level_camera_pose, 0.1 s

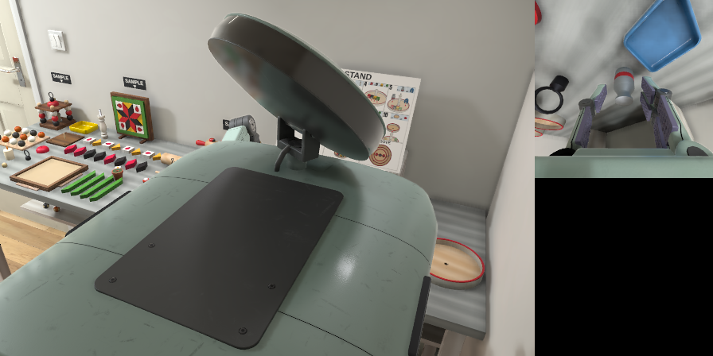R 24 750 1300, 39 91 14, -34 0 94, 55. Base. Camera 816, 1 49 87, 100 -1 0
R506688575539591514466500594055 B500500500

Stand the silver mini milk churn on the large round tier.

R509694576538591515466499594055
